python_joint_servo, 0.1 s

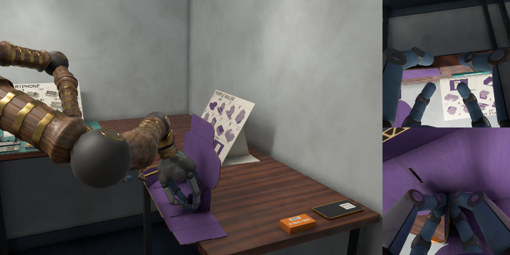R joints 48 67 -100 105 42 -87 46, 722 -231 21, 34 -18 -92, 91 30 28, 1, tips 0 -9 176, 11 3 177, 0 12 177, -10 0 177. L joints 42 83 -130 126 7 -75 59, 647 145 28, 75 -3 -66, -37 81 -45, 66, tips 0 43 179, 43 0 178, 0 -43 179, -43 0 179. Torso joints 345. Base. Camera 260 -1126 538, 44 86 -25, 89 -45 1
right.servo_j([0.837, 1.172, -1.746, 1.838, 0.741, -1.510, 0.798])
right.gripper.move(0.001)
right.move_thumb(0.000, -0.009, 0.176)
right.move_index(0.011, 0.003, 0.177)
right.move_middle(0.000, 0.012, 0.177)
right.move_ring(-0.010, 0.000, 0.177)
left.servo_j([0.736, 1.445, -2.276, 2.208, 0.114, -1.308, 1.029])
left.gripper.move(0.066)
left.move_thumb(0.000, 0.043, 0.179)
left.move_index(0.043, 0.000, 0.178)
left.move_middle(0.000, -0.043, 0.179)
left.move_ring(-0.043, 0.000, 0.179)
torso.move(0.345)
base.move(0.000, 0.000, 0.000)

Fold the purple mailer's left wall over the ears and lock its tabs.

right.servo_j([0.834, 1.164, -1.754, 1.823, 0.747, -1.506, 0.793])
right.gripper.move(0.000)
right.move_thumb(0.000, 0.012, 0.160)
right.move_index(-0.024, 0.000, 0.149)
right.move_middle(0.000, -0.023, 0.150)
right.move_ring(0.024, 0.000, 0.149)
left.servo_j([0.709, 1.432, -2.291, 2.185, 0.110, -1.336, 1.021])
